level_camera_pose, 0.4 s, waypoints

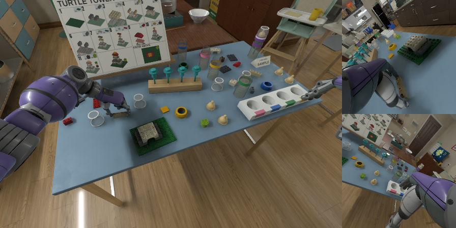R 370 291 228, 0 100 0, -8 0 100, 96, tips 15 -12 123, 21 106 124, 4 106 125, -13 107 122. L -227 530 417, 0 100 0, -99 0 -16, 41, tips 15 -8 124, 15 -85 125, 6 -44 74, -10 -40 66. Base. Head 0 52. Camera 1313, 0 79 61, 100 0 0
R593573307500600500492500600096t500500500i500500500m500500500r500500500 L443632354500600500401500484041t500500500i500500500m500500500r500500500 B500500500 E500500

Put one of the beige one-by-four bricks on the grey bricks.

L447627355500600500401500484024t501481498i502519498m500500497r500500497 E499499
